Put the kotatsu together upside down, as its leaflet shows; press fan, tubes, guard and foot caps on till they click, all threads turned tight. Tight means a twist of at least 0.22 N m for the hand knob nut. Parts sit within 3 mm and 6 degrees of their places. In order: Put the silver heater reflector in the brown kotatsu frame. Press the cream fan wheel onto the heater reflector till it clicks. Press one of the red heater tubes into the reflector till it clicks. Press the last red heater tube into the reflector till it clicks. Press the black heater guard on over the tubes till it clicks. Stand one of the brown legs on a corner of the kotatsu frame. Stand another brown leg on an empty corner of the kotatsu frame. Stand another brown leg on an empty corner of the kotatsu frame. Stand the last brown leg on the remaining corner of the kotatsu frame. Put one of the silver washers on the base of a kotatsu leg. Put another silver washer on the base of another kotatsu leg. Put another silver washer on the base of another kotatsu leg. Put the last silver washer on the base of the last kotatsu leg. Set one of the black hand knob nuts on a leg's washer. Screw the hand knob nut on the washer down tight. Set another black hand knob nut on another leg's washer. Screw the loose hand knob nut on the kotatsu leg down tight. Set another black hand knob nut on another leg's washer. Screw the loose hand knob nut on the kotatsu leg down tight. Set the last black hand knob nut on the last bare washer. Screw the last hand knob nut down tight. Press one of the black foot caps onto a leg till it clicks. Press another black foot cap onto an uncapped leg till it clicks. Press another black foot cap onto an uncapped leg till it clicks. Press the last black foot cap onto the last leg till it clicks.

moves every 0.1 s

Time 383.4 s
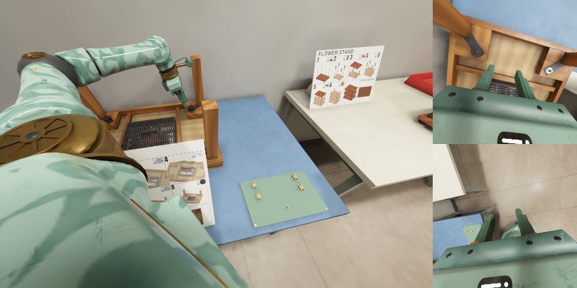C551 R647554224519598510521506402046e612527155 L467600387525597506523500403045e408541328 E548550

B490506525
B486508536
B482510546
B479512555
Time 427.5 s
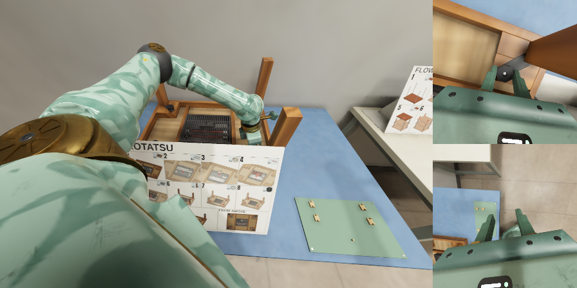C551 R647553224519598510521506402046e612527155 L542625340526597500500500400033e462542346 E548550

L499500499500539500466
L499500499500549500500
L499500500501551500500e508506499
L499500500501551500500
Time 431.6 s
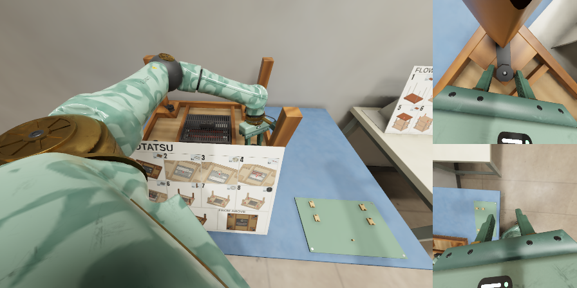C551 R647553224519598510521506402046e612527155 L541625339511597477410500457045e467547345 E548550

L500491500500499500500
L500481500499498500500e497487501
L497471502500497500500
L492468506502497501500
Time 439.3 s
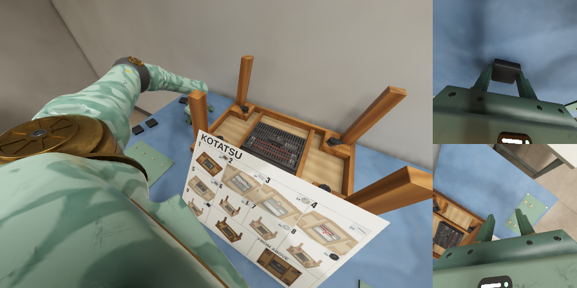C551 R647554224519598510521506402046e612527155 L467639401473595515449499414050e444549344 E548550

L500500500500500500490
L499500500500500499490
hold
hold
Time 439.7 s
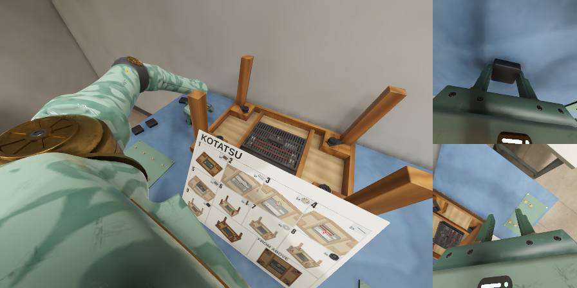C551 R647554224519598510521506402046e612527155 L467639401474595515449500414050e444549344 E548550

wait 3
L500493500
L500485500
L500473500
L500463499
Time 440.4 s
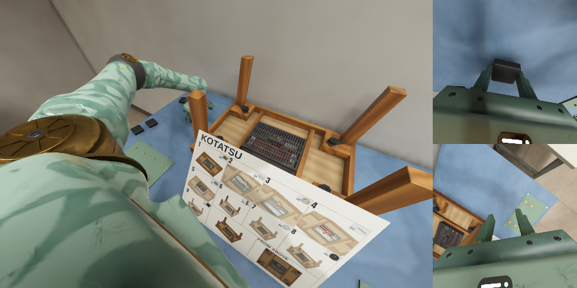C551 R647554224519598510521506402046e612527155 L467633401474595516449500414050e441546344 E548550

L504454497500503501500
L511451494500507501500e486481496
L525457487500515500500e492482498
L538466480499523500500
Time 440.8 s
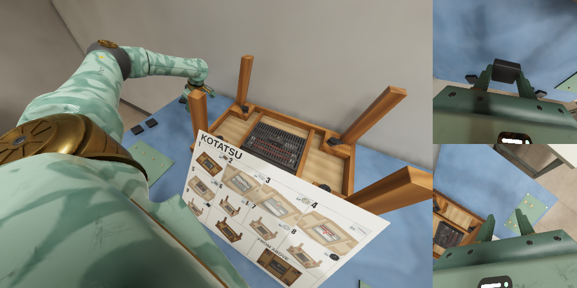C551 R647553224519598510521506402046e612527155 L473615399476595519440501420050e435539342 E548550

L548471475500529501500
L553472472500532501500
L555472471500533500500
L554472471499532500500
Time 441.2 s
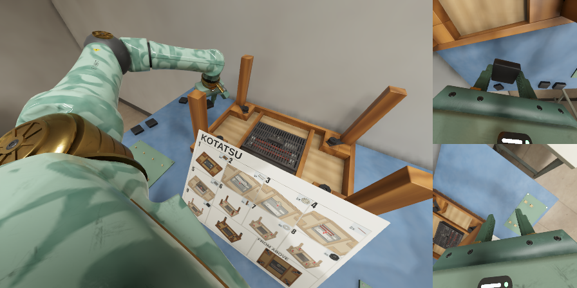C551 R647554224519598510521506402046e612527155 L493603388485595528411500454050e437535343 E548550

L555471471500533500500
L555471471500533500500e523487504
L555472470500533500500e525485503
L555472470500532499500
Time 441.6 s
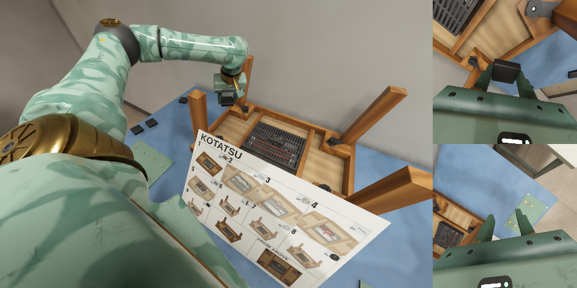C551 R647553223519598510521505402046e612527155 L516591376499595531400499499050e446530344 E548550

L555471470499532499500
L554472470499532500500
L555472469500533500500
L554472469500532499500
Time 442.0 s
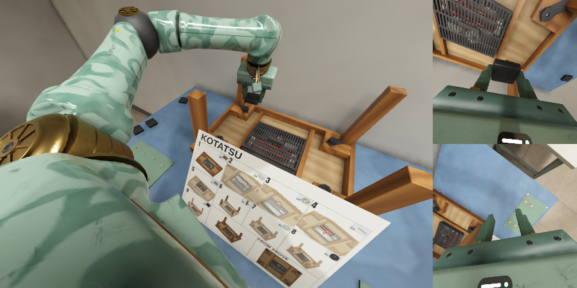C551 R647553224519598510521506402046e612527155 L536581365511595528408499539050e460525344 E548550

L553472469500532499500e536489495
L554471469500533499500
L554471468500533499500
L553472468500532499500
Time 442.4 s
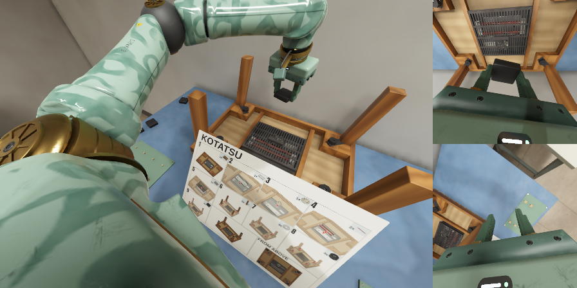C551 R647554224519598510521506402046e612527156 L562568350524595518440500580050e476522342 E548550

L553472468500532499500
L552472467501533499500
L551472459501534499500
L547475449500534499500e546495471
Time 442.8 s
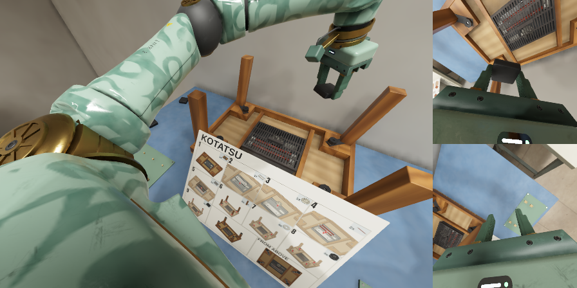C551 R647554224519598510521505402046e612527155 L583557335530595505484500599050e496521333 E548550

L536483439500532499500e537494473
L524490431500530499500e529495477
L512495430500525499500
L504500431500521500500
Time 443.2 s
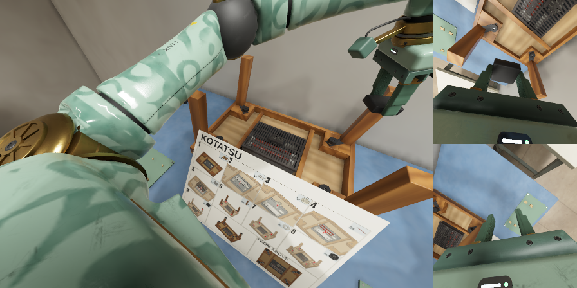C551 R647554224519598510521506402046e612527155 L595552308530595492527500596050e509518323 E548550

L501502433500519500500
L501503435500518500500
L500503446499515500500
L500506459499511500500
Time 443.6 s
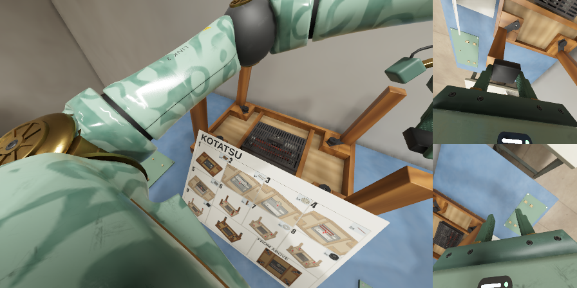C551 R647554224519598510521506402046e612527155 L595553285527595485548500588050e515519317 E548550

L500513478499506500500e505505496
L500519491500503500500
L499515498
hold
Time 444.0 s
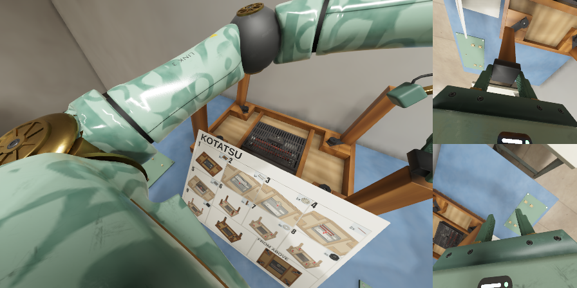C551 R647553224519598510521506402046e612527155 L595559276526595483555500583050e517522316 E548550

hold
hold
hold
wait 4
L502503499
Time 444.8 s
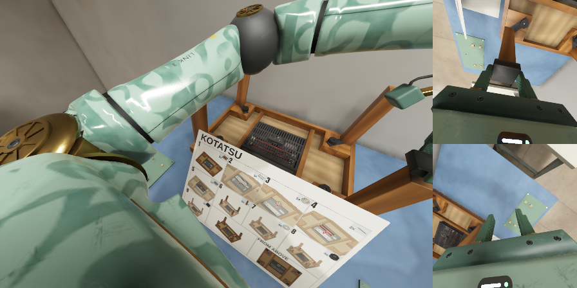C551 R647553224519598510521506402046e612527155 L595559276526595483555500583050e517522316 E548550

L505506497
L508509495
L509510495501499500500
L506511496
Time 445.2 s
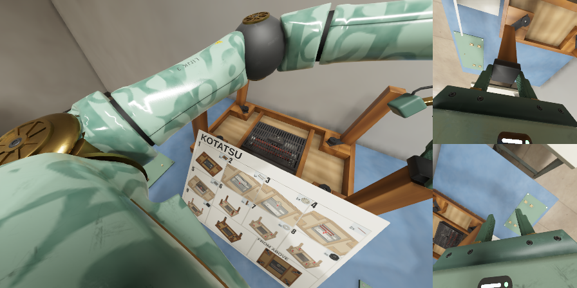C551 R647553224519598510521506402046e612527155 L598563275525595483555500584050e519524313 E548550

L502510498
L500509499
L500507500
hold
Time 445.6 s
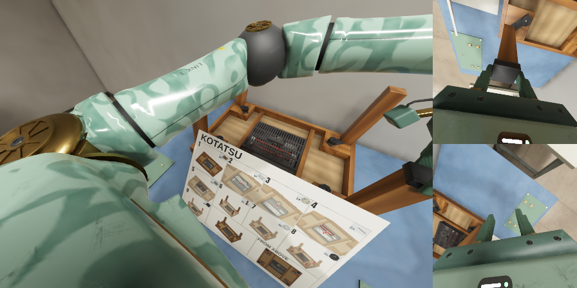C551 R647553224519598510521506402046e612527155 L599567274526595484555500584050e520526313 E548550

L499501500
hold
hold
L499503499
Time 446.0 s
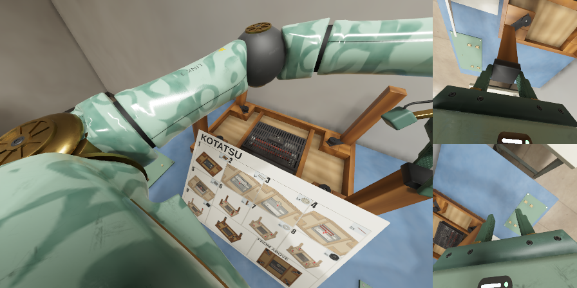C551 R647553224519598510521506402046e612527155 L599567274526595484555500584050e520527314 E548550

L499507499
L499511499
L499514500
L499514500
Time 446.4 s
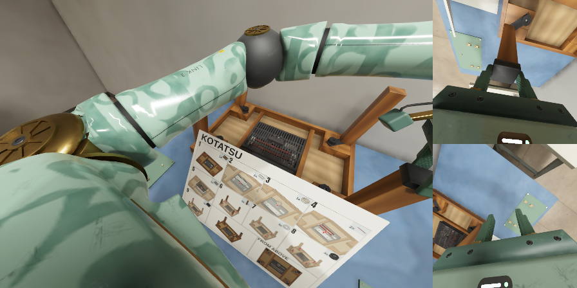C551 R647554224519598510521506402046e613527156 L599568274527595484554499584050e520528314 E548550

hold
hold
L499510499
L499506499
L499501499
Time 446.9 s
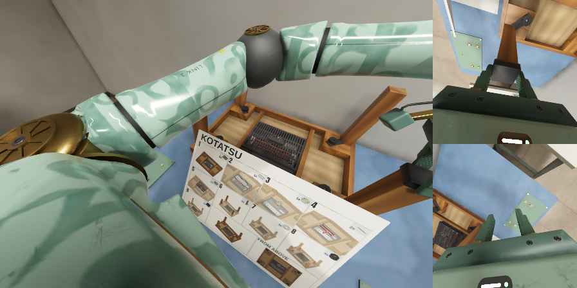C551 R647554224519598510521506402046e612527155 L599567274526595483555500584050e520528314 E548550

L499498499
L499497499
hold
hold
L499497500501500501512
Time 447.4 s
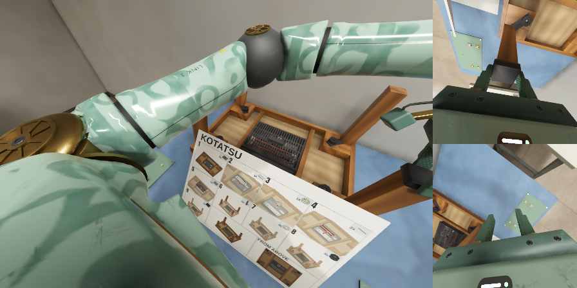C551 R647553223519598510521506402046e612527155 L599567274526595483555500584053e520527314 E548550

hold
hold
L499500500500500500500
hold
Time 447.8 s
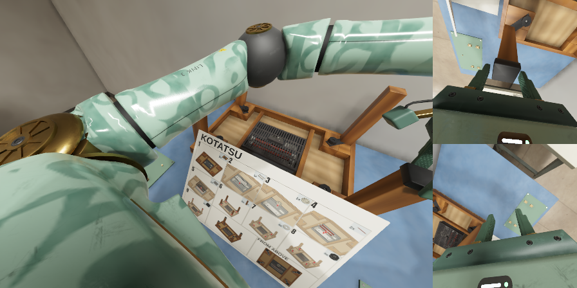C551 R647553224519598510521506402046e612527155 L599567274525595484555500584062e520527313 E548550

hold
hold
L500491500
L500482501499499499500
L497474503499498499500
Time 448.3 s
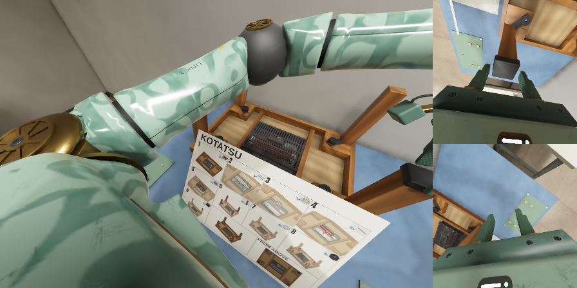C551 R647553224519598510521506402046e612527155 L599564274525595484555500584062e520525313 E548550

L493474508500495500500e492482503
L484487520500487500500e482484516
L475502533500477500500e470489529
L466511545500470500500
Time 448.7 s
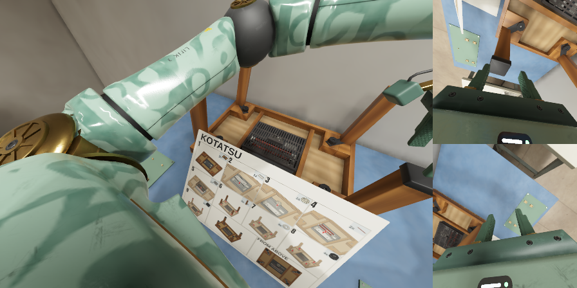C551 R647553224519598510521506402046e612527155 L593558282529595488538500593062e513519320 E548550

L461513551500467500500
L458514553499465500500
L458514553499464501500
L457514554500464501500e455492521
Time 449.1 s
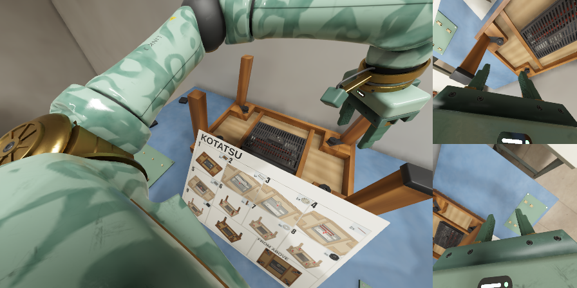C551 R647553224519598510521506402046e612527155 L577564304532595503490501599062e494518333 E548550

L457514553500464501500e458492516
L457514553500464501500e459496514
L457514553500464501500e461499511
L457514553500465501500e462500509
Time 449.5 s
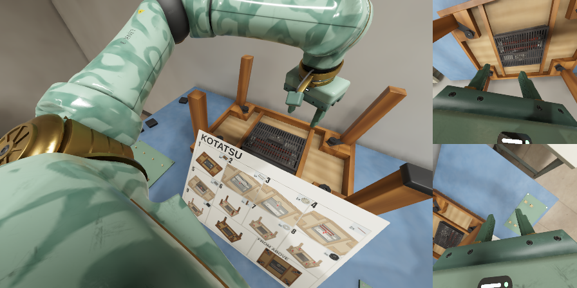C551 R647553224519598510521506402046e612527155 L560570326526595517442501581062e477516340 E548550

L457514553500465501500
L458513550500466501500
L461512546500468501500
L470509535500475501500
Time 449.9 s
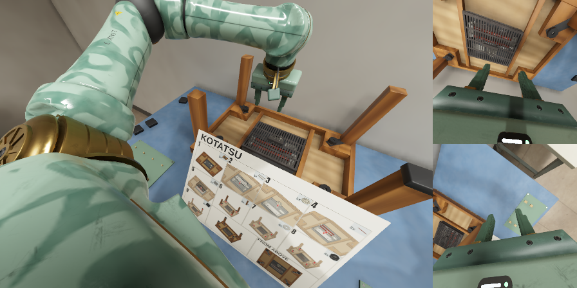C551 R647553223519598510521506402046e612527155 L545574344516595526413501550062e463517342 E548550

L480506523501484501500
L490503511501492501500
hold
L499500500500500500500
